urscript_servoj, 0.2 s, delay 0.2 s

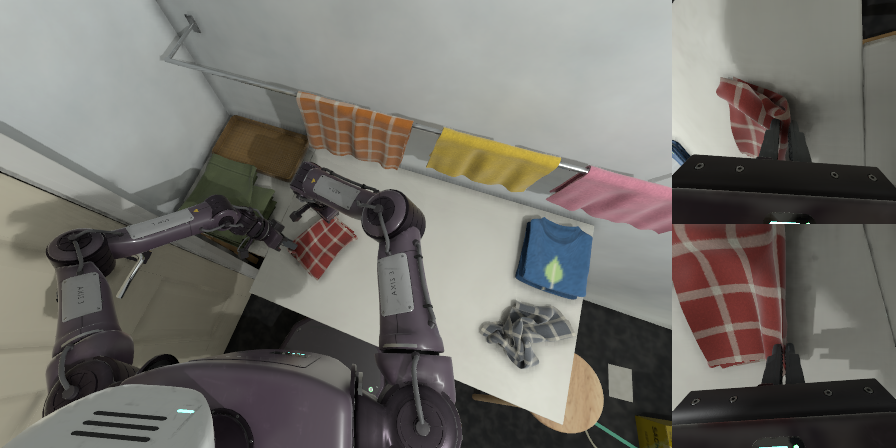R joints 83 0 -123 57 -58 11 16, 539 -21 43, 0 0 -100, 69 72 0, 4. L joints 73 41 -109 91 -41 10 97, 437 84 43, -9 -49 -87, 63 65 -43, 11. Torso joints 820. Base. Camera 192 -157 988, 32 10 -94, 4 -100 -9
servoj([1.4452, -0.0005, -2.1444, 0.9948, -1.0078, 0.1900, 0.2840]) # right
rq_move(247) # right
servoj([1.2663, 0.7111, -1.9086, 1.5798, -0.7149, 0.1812, 1.7016]) # left
rq_move(230) # left
set_torso([0.820])
set_base([0.000, 0.000, 0.0000])

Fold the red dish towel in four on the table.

servoj([1.3846, -0.0900, -2.1784, 0.8236, -0.9902, 0.2360, 0.2411]) # right
rq_move(255) # right
servoj([1.2462, 0.6946, -1.9225, 1.5222, -0.6950, 0.1651, 1.6572]) # left
rq_move(241) # left
set_base([0.000, 0.000, -0.0001])
